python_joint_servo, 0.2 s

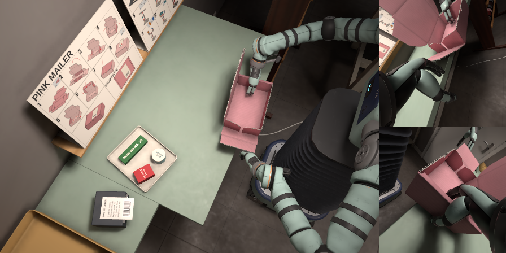R joints 44 31 -47 84 101 -82 -31, 445 -69 16, 0 -5 -100, -10 99 -5, 41, tips 13 12 104, 17 65 105, 3 66 105. L joints 7 83 -37 130 58 -39 31, 327 283 54, 0 0 -100, -79 61 0, 57, tips 12 -5 104, 17 -73 105, 4 -74 105. Torso joints 300. Base. Camera 398 684 1178, 17 -36 -92, -90 -44 1
right.servo_j([0.772, 0.548, -0.819, 1.458, 1.758, -1.426, -0.540])
right.gripper.move(0.041)
right.move_thumb(0.013, 0.012, 0.104)
right.move_index(0.017, 0.065, 0.105)
right.move_middle(0.003, 0.066, 0.105)
left.servo_j([0.123, 1.446, -0.648, 2.265, 1.008, -0.683, 0.545])
left.gripper.move(0.057)
left.move_thumb(0.012, -0.005, 0.104)
left.move_index(0.017, -0.073, 0.105)
left.move_middle(0.004, -0.074, 0.105)
torso.move(0.300)
base.move(0.000, 0.000, 0.000)

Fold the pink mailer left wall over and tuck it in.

right.servo_j([0.769, 0.538, -0.829, 1.445, 1.734, -1.420, -0.542])
right.gripper.move(0.045)
right.move_thumb(0.013, 0.013, 0.104)
right.move_index(0.018, 0.072, 0.105)
right.move_middle(0.003, 0.069, 0.106)
left.servo_j([0.198, 1.405, -0.666, 2.297, 1.045, -0.790, 0.583])
left.gripper.move(0.058)
left.move_thumb(0.013, -0.003, 0.104)
left.move_index(0.018, -0.074, 0.105)
left.move_middle(0.004, -0.075, 0.105)
